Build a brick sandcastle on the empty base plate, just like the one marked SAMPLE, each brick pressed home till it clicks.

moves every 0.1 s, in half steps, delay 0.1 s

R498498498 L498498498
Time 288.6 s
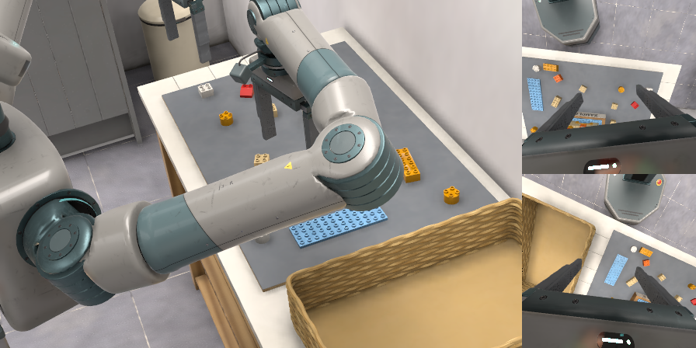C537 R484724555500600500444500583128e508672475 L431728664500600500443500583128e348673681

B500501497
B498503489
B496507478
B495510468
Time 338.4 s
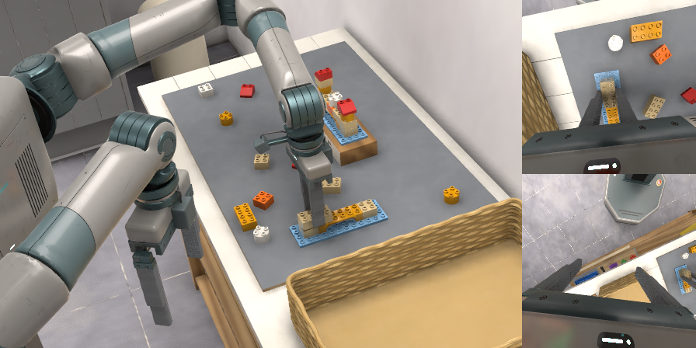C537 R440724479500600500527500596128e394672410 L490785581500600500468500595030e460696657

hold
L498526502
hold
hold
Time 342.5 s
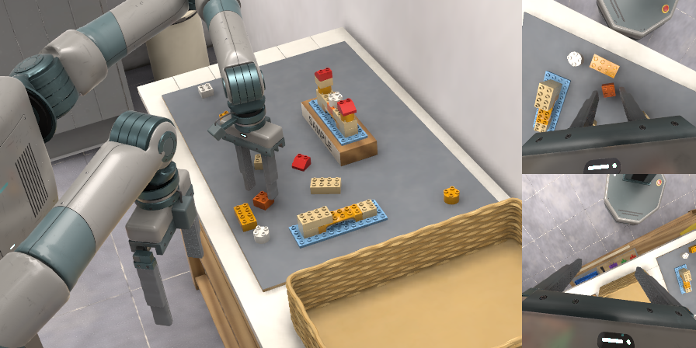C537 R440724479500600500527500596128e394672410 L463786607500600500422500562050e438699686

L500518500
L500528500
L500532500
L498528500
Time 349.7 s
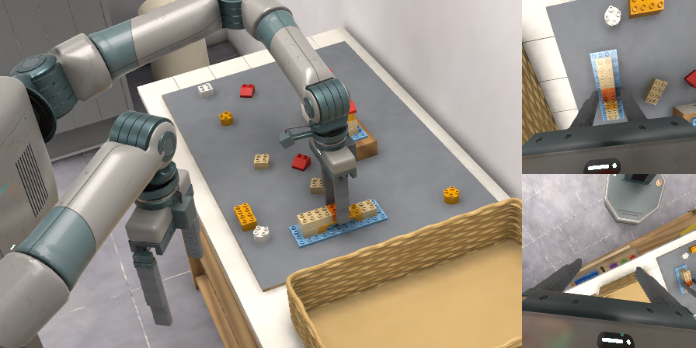C537 R440724479500600500527500596128e394672410 L501786585500600500468500595050e461697656

L497454504500502500500
L495430515500512500500e488466514
L492426535500526500500
L487446567500536500500
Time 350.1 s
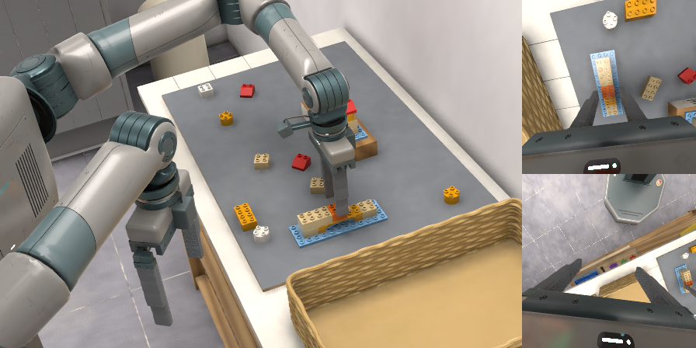C537 R440724479500600500527500596128e394672410 L501778587500600500473500596050e459693659

L483478592500544500500
L480512610500546500500
L482534613502546500500
L481544602502542500500e453526565
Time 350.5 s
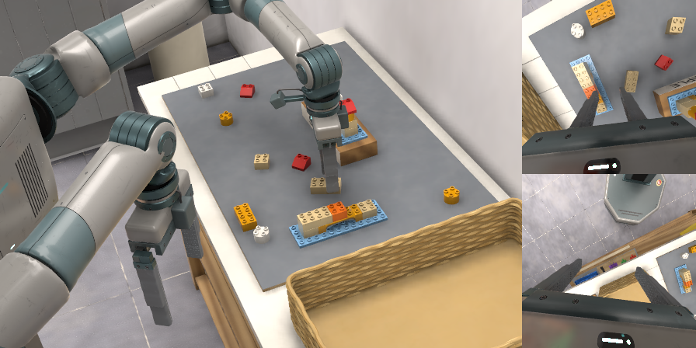C537 R440724479500600500527500596128e394672410 L499777602500600499497501600050e451695671

L484546585502536500500
L488540559500524500500
L490536537
hold
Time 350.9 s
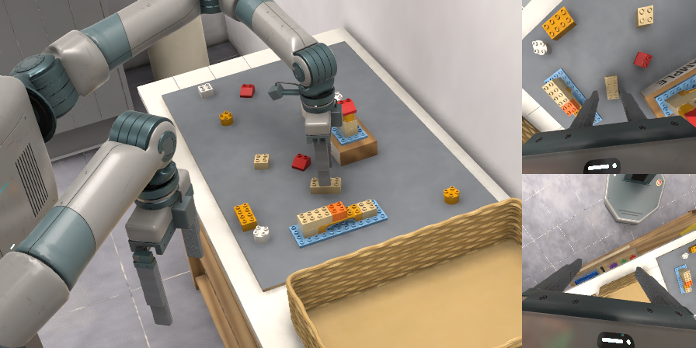C537 R440724479500600500527500596128e394672410 L497784613500600500513500599050e445698678

L497512508
hold
hold
hold
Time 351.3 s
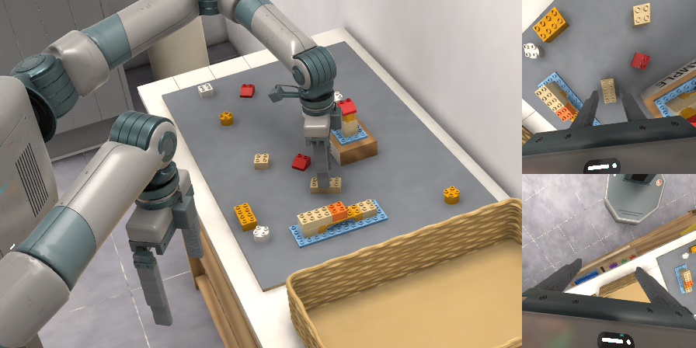C537 R440724479500600500527500596128e394672410 L497786614500600500513500599050e445699679

L498506498
L498514498502502498500
L498524498
L498530498
L498528500500500500500
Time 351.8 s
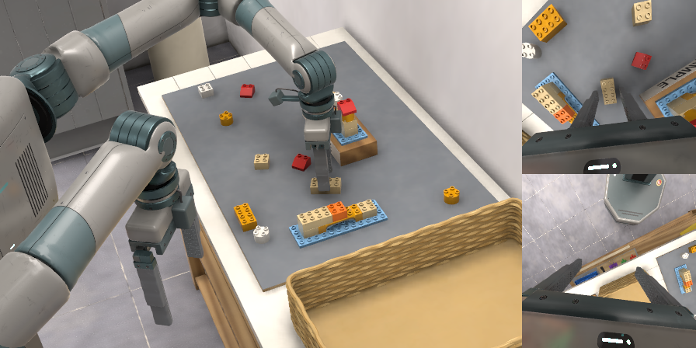C537 R441724479500600500527500596128e394672410 L497789614500600501514499599050e446700678

L498522500
L498512500
hold
hold
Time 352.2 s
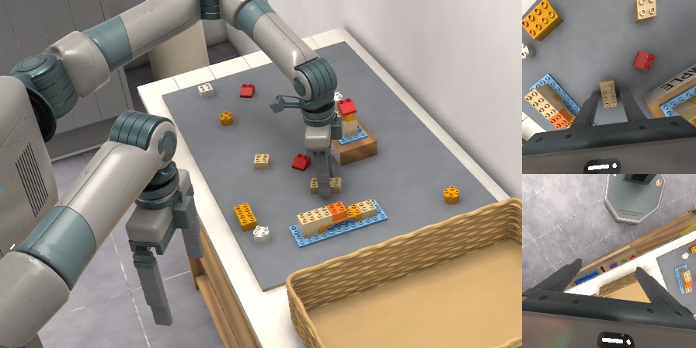C537 R440724479500600500527500596128e394672410 L497792614500600500514500599050e446701678

L498498500500500500460
L498498500500500500460
L498498500500500500461
hold
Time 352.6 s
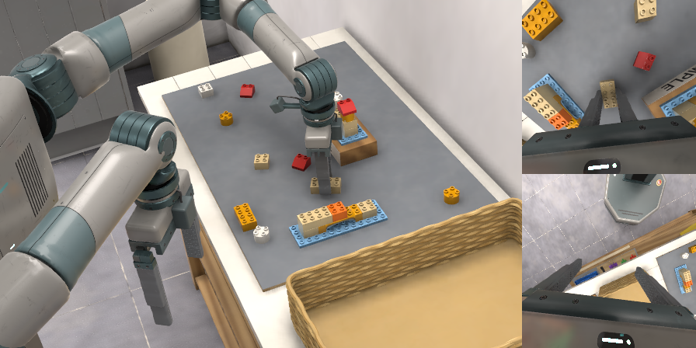C537 R440724479500600500527500596128e394672410 L497792614500600500514500599030e446702678

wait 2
L499478496500498500500
L504458488500494500500
L518434466500482500500e521470473
L533422445500470500500e539464449
L549418423500460500500e552456427
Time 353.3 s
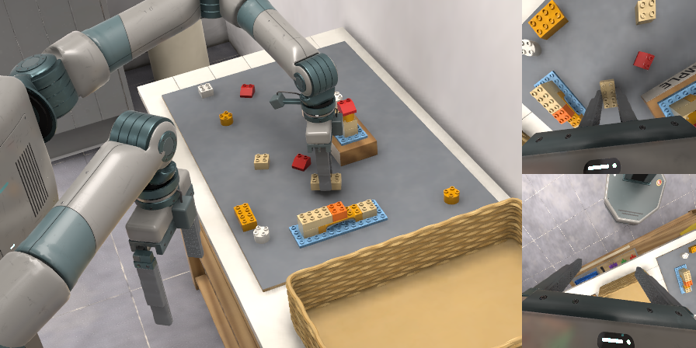C537 R440724479500600500527500596128e394672410 L498786611500600500509500600030e448698675

L557422412500456500500
L557436408500456500500
L555454410500458498500
L547488422500462498500
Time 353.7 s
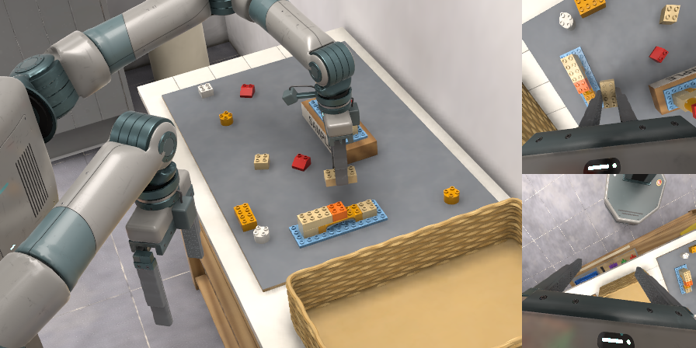C537 R441724479500600500527500596128e394672410 L507775598499600500486500599030e456692662

L536520441500468498500
L522544463500478500500
L511552480
L503548492
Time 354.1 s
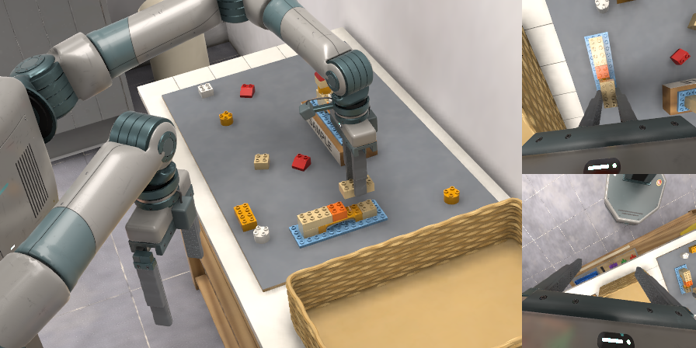C537 R441724479500600500527500596128e394672410 L513778589499600501470499595030e461695654

L500536498
L498522500
L498510500498500498500
hold
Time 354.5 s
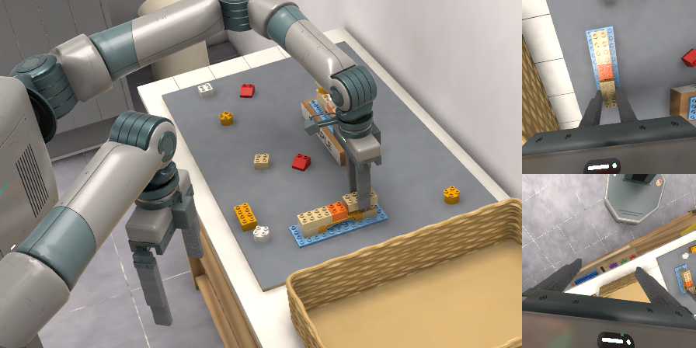C537 R440724479500600500527500596128e394672410 L513784589499600500468499595030e462697654

hold
L498498500500500500500
hold
hold
